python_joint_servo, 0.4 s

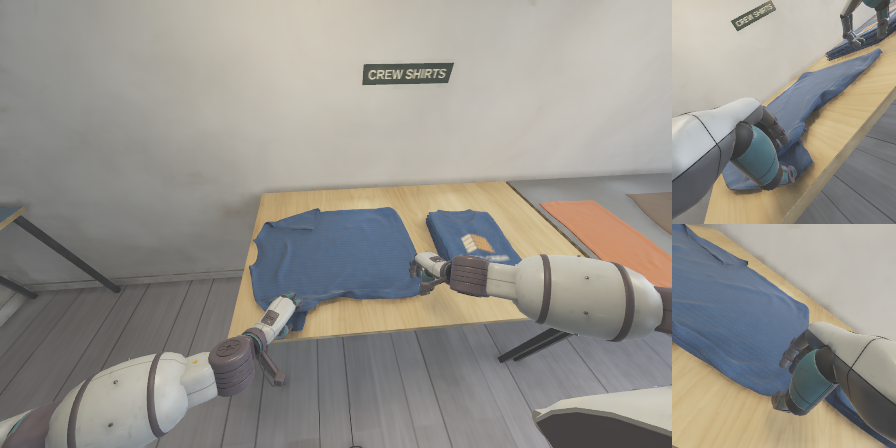R joints 50 75 -78 127 20 -54 75, 487 -321 72, 0 0 -100, 100 0 0, 45, tips 21 25 153, 30 90 155, 6 91 155. L joints 26 58 -71 130 -23 -48 75, 425 105 32, 33 -15 -93, -85 38 -36, 40, tips 21 -28 153, 29 -89 155, 6 -88 154. Torso joints 562. Base. Head -5 45. Camera 118 -7 745, 70 -6 -71, -9 -100 0
right.servo_j([0.874, 1.313, -1.364, 2.218, 0.345, -0.942, 1.310])
right.gripper.move(0.045)
right.move_thumb(0.021, 0.025, 0.153)
right.move_index(0.030, 0.090, 0.155)
right.move_middle(0.006, 0.091, 0.155)
left.servo_j([0.450, 1.014, -1.241, 2.273, -0.401, -0.843, 1.307])
left.gripper.move(0.040)
left.move_thumb(0.021, -0.028, 0.153)
left.move_index(0.029, -0.089, 0.155)
left.move_middle(0.006, -0.088, 0.154)
torso.move(0.562)
base.move(0.000, 0.000, 0.000)
head.move(-0.089, 0.786)

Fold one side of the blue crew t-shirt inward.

right.move_index(0.030, 0.091, 0.155)
left.servo_j([0.455, 1.038, -1.247, 2.279, -0.377, -0.812, 1.295])
left.gripper.move(0.035)
left.move_thumb(0.022, -0.030, 0.153)
left.move_index(0.029, -0.084, 0.155)
left.move_middle(0.006, -0.086, 0.154)
